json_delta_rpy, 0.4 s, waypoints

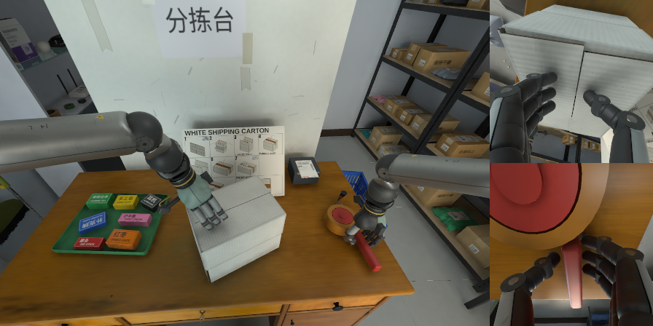R 446 -486 32, -11 1 -99, -5 -100 0, 29, tips 0 -25 145, 23 22 147, 0 22 147, -23 23 147. L 519 1 215, -3 -35 -94, 95 29 -14, 37, tips 0 26 144, 23 -27 146, 0 -29 146, -23 -29 146. Base. Head -11 40. Camera 137 -18 718, 75 -15 -65, -19 -98 0

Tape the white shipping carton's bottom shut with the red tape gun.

{"right": {"position": {"x": 0.4, "y": 0.1, "z": 0.0}, "grip": 0.04, "thumb": {"thumb_x": 0.0, "thumb_y": 7.6, "thumb_z": 0.0}, "index": {"index_x": 0.0, "index_y": -7.4, "index_z": 0.1}, "middle": {"middle_x": 0.0, "middle_y": -8.5, "middle_z": 0.1}, "ring": {"ring_x": 0.0, "ring_y": -7.6, "ring_z": 0.1}}, "left": {"position": {"x": 0.4, "y": 0.2, "z": -4.8}, "rotation": {"roll": -0.1, "pitch": 0.1, "yaw": 0.1}, "grip": 0.33, "thumb": {"thumb_x": 0.0, "thumb_y": 4.8, "thumb_z": 1.4}, "index": {"index_x": 0.0, "index_y": -2.1, "index_z": 1.0}, "middle": {"middle_x": 0.0, "middle_y": 0.2, "middle_z": 0.0}, "ring": {"ring_x": 0.0, "ring_y": 0.4, "ring_z": 0.0}}}
